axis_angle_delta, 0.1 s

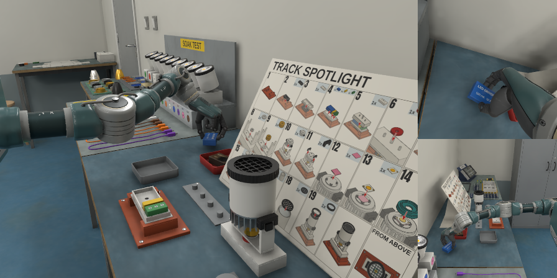R 706 97 41, 0 0 -100, 91 -42 0, 39, tips 15 19 124, 24 72 125, 7 73 125, -10 40 61, -21 40 55. Base. Camera 395 -949 422, 26 90 -34, 96 -29 -3

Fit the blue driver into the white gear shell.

position: 0.0 -0.1 1.8; rotation: 0.20 0.79 -0.58 0.1; gripper: 2.4; thumb: 0.1 1.8 -0.4; index: -0.1 -1.0 -0.2; middle: 0.0 -0.9 -0.2; ring: 0.0 0.1 -0.3; little: 0.0 0.0 -0.2
